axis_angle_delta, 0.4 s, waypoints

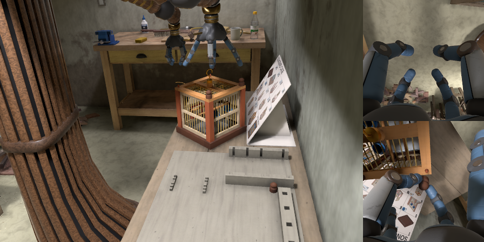R 599 249 280, 0 0 -100, 13 99 0, 17, tips 0 -18 178, 124 0 174, 0 19 178, -121 0 175. L 367 940 107, -1 0 -100, 67 -74 -1, 60, tips 0 40 179, 40 0 179, 0 -40 178, -40 0 178. Camera 584 -1123 673, -9 89 -44, 100 7 -7

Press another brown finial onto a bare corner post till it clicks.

right position: -1.2 0.4 -1.5; rotation: -0.02 0.00 1.00 4.5; gripper: 0.2; thumb: 0.0 0.9 -0.6; index: 0.5 0.0 -0.4; middle: 0.1 -1.3 -0.7; ring: 0.0 0.0 0.0
left position: 0.0 0.0 0.0; gripper: 6.0; thumb: 0.0 0.0 0.0; index: 0.0 0.0 0.0; middle: 0.0 0.0 0.0; ring: 0.0 0.0 0.0
